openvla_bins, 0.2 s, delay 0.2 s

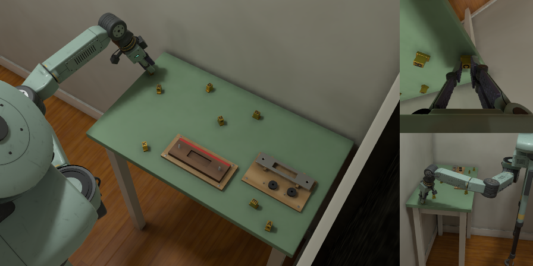R -184 -242 1572, 37 38 85, -43 -74 52, 18. Base. Camera 1195, -2 -56 -83

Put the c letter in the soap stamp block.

128 116 109 128 131 133 23 128 128 128
